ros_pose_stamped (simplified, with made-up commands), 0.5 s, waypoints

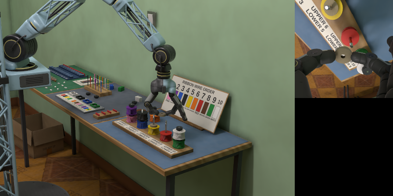R 561 -535 142, -1 1 -100, 89 -46 -1, 28, tips 0 -28 158, 30 95 177, 0 23 160, -30 100 175. Base. Camera -384 -2140 821, 45 84 -31, 88 -47 1
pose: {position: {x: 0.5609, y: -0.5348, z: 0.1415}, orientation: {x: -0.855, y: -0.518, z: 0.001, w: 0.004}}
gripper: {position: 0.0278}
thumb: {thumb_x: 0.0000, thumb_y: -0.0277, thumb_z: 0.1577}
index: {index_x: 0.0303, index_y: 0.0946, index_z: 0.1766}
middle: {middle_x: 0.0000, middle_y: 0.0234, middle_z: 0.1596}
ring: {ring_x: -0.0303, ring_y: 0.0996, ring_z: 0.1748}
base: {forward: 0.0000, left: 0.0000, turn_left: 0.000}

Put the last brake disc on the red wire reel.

pose: {position: {x: 0.5738, y: -0.5536, z: 0.1411}, orientation: {x: -0.848, y: -0.530, z: -0.003, w: -0.003}}
gripper: {position: 0.0129}
thumb: {thumb_x: 0.0000, thumb_y: -0.0231, thumb_z: 0.1560}
index: {index_x: 0.0303, index_y: 0.0946, index_z: 0.1765}
middle: {middle_x: 0.0000, middle_y: 0.0163, middle_z: 0.1570}
ring: {ring_x: -0.0303, ring_y: 0.0994, ring_z: 0.1749}
